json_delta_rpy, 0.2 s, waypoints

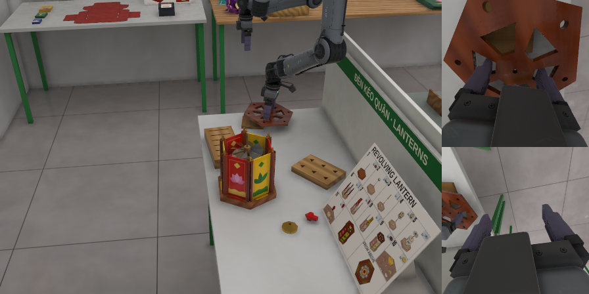R 260 -293 268, 0 0 -100, 0 -100 0, 94. L 198 17 55, 9 -2 -100, -41 -91 -2, 81. Base. Camera 597 1887 1080, -8 -84 -54, -99 10 -2

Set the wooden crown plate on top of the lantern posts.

{"right": {"position": {"x": 0.5, "y": 0.1, "z": 0.1}}, "left": {"position": {"x": 30.0, "y": 17.4, "z": 22.0}, "rotation": {"roll": 0.4, "pitch": 0.3, "yaw": 5.0}, "grip": 0.80}, "base": {"forward": 0.0, "left": -0.2, "turn_left": 0.0}}
